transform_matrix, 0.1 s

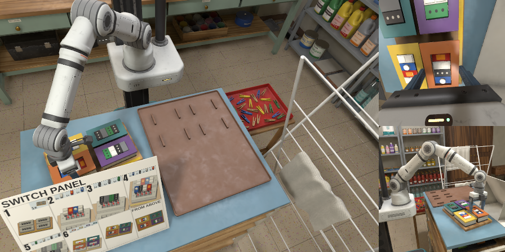R 558 -364 927, -10 0 -100, 98 19 -10, 85. Base. Camera 1052 -190 1779, -51 28 -81, 35 93 10
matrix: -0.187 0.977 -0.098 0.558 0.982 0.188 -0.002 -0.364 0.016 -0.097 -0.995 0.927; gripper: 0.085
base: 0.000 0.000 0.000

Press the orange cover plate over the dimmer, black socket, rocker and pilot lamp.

matrix: -0.188 0.981 -0.058 0.555 0.982 0.187 -0.011 -0.362 0.000 -0.058 -0.998 0.925; gripper: 0.076
